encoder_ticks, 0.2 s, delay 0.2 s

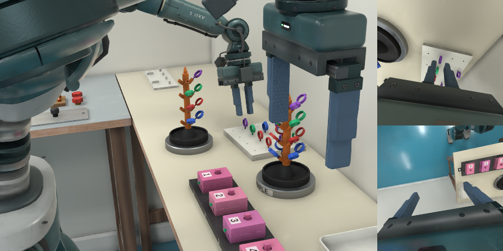R joints 1 102 14 126 -72 95 -142, 315 -362 324, 0 0 -100, 0 100 0, 110. L joints 79 49 -104 60 -69 64 97, 541 363 67, 2 -26 -97, 100 4 1, 20. Torso joints 478. Base. Camera 88 -767 515, 24 90 -37, 96 -27 -5
2057,3203,2208,3482,1230,3127,433,110,2942,2606,865,2734,1261,2772,3150,20,478,0,0,2048

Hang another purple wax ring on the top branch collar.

2057,3203,2208,3482,1230,3127,433,110,2915,2588,871,2704,1271,2757,3131,20,478,0,0,2048
